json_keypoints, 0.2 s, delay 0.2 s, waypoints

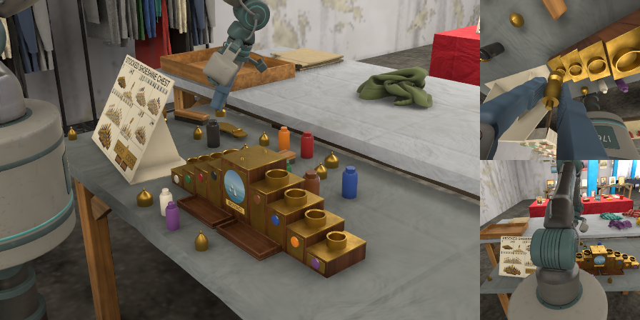R 568 58 936, -30 22 -93, -57 -82 0, 25. Base. Camera 45 -1201 1340, 39 84 -38, 90 -43 -3
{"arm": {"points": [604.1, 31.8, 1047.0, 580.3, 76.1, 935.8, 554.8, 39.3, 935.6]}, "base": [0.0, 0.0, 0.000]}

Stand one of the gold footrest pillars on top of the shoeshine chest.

{"arm": {"points": [606.4, -88.0, 1050.9, 579.5, -51.3, 939.4, 566.1, -66.1, 939.5]}}
